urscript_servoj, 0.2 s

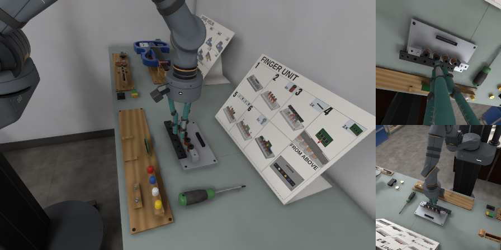R joints 37 -40 42 103 -11 40 -70, 566 -77 69, 0 -1 -100, 89 -45 0, 18. Torso joints 820. Base. Camera 405 -547 493, 29 73 -62, 95 -30 8
servoj([0.6513, -0.7053, 0.7395, 1.7957, -0.1943, 0.7043, -1.2188])
rq_move(219)
set_torso([0.820])
set_base([0.000, 0.000, 0.0000])

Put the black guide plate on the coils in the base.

servoj([0.6732, -0.7566, 0.7344, 1.8360, -0.1716, 0.6682, -1.5113])
